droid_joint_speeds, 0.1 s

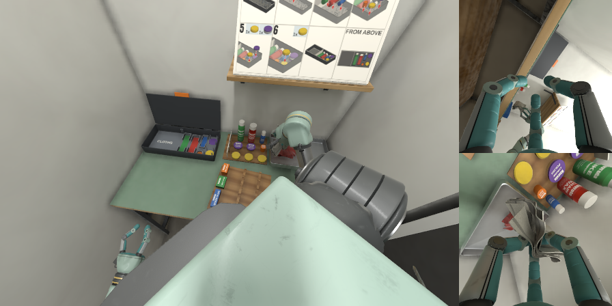R joints -9 25 42 128 62 -130 59, 299 -578 989, 34 -44 -83, 67 -50 54, 4, tips 0 -10 142, 8 5 143, -10 3 143. L joints -1 19 -22 64 -48 55 -91, 439 111 812, 66 -75 0, 66 58 49, 33, tips 0 25 147, 21 -12 147, -22 -12 147. Torso joints 511. Base. Head -42 52. Camera 79 -51 1538, 46 -41 -79, -67 -74 0

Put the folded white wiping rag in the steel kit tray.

[0.13, -0.08, 0.16, -0.21, -0.21, 0.16, 0.22, 0.90, 0.000, 0.000, 0.000, 0.000, 0.000, 0.000, 0.000, 0.000, 0.000, 0.00, 0.00, 0.00, 0.00, 0.00, 0.00, 0.00, 0.76, 0.000, 0.000, 0.000, 0.000, 0.000, 0.000, 0.000, 0.000, 0.000, 0.000, 0.000, 0.000, 0.00, 0.00, 0.00]
